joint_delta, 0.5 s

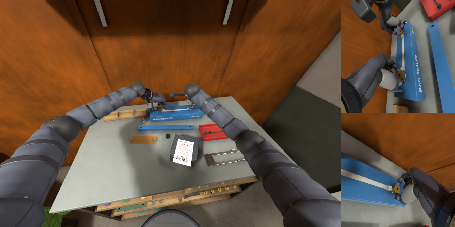R joints 61 14 -52 71 16 -86 43, 707 -138 71, 3 -19 -98, 99 -15 6, 8, tips 9 30 124, 18 63 126, 6 43 66, -10 40 59, -21 40 54. L joints 75 26 -77 71 79 -51 -22, 684 69 72, 19 5 -98, -50 86 -5, 9, tips 21 -31 124, 16 -65 125, 7 -44 66, -10 -40 58, -21 -40 53. Torso joints 630. Base. Head 0 43. Camera 134 1 546, 73 0 -68, 0 -100 0

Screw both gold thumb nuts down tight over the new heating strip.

R501500500500501497499509t502493500i499507501m500500502r500500501l500500501 L499501500503500500498508t498506500i499494500m500500502r500500502l500500501 B500500500 E501500
